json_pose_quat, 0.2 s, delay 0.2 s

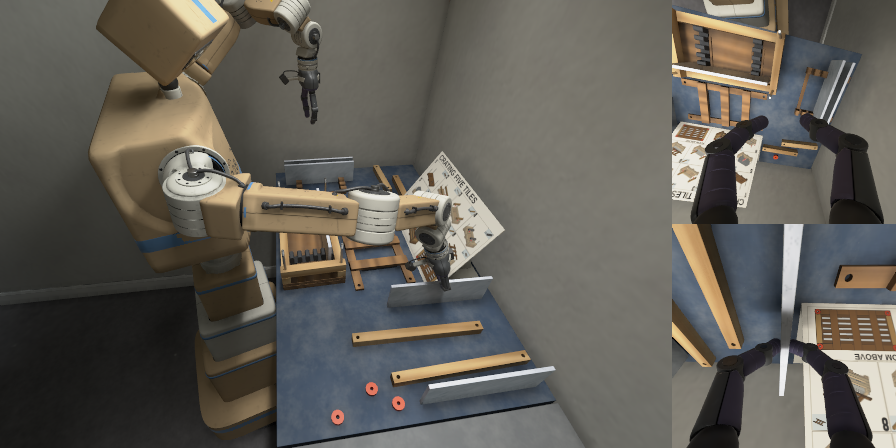R 580 -361 99, 33 -9 -94, 27 96 0, 3, tips 0 -9 145, 0 11 146. L 386 202 395, 0 0 -100, 0 100 0, 36, tips 0 27 146, 0 -26 146. Base. Camera 74 -737 821, 30 67 -68, 92 -39 2
{"right": {"position": [0.580, -0.361, 0.099], "rotation": [0.172, 0.136, 0.975, -0.024], "gripper": 0.003, "thumb": [0.000, -0.009, 0.145], "index": [0.000, 0.011, 0.146]}, "left": {"position": [0.386, 0.202, 0.395], "rotation": [0.001, 0.000, 1.000, 0.000], "gripper": 0.036, "thumb": [0.000, 0.027, 0.146], "index": [0.000, -0.026, 0.146]}, "base": [0.000, 0.000, 0.000]}

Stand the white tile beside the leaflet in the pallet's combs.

{"right": {"position": [0.580, -0.362, 0.140], "rotation": [0.173, 0.136, 0.975, -0.024], "gripper": 0.000, "thumb": [0.000, 0.016, 0.131], "index": [0.000, -0.025, 0.123]}}
